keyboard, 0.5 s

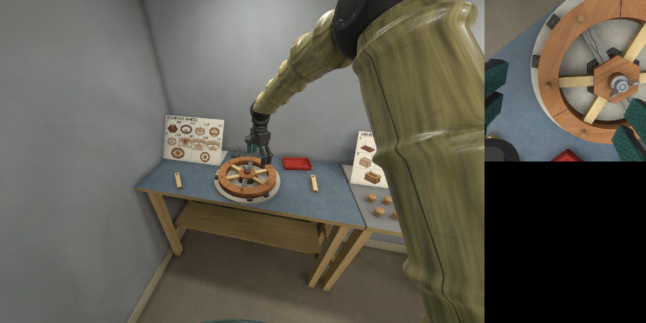R 79 454 675, 2 100 -2, -46 2 89, 112. Base. Head 8 35. Camera 658, 0 57 82, 100 0 0

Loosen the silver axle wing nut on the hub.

> a26 f5 w72 i1 e26
